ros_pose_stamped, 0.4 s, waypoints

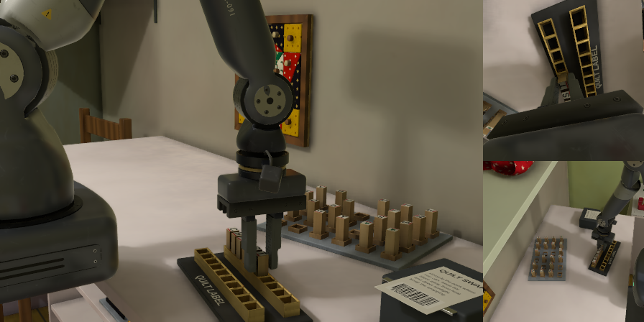R 351 -118 48, 0 0 -100, -98 19 0, 21. Base. Camera -77 -730 351, 53 82 -21, 84 -54 1
pose: {position: {x: 0.3513, y: -0.1179, z: 0.0484}, orientation: {x: -0.636, y: 0.772, z: -0.001, w: 0.000}}
gripper: {position: 0.0209}
base: {forward: 0.0000, left: 0.0000, turn_left: 0.000}

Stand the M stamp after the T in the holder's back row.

pose: {position: {x: 0.3511, y: -0.1183, z: 0.0515}, orientation: {x: -0.636, y: 0.772, z: -0.001, w: 0.001}}
gripper: {position: 0.0320}
base: {forward: -0.0002, left: 0.0002, turn_left: 0.000}
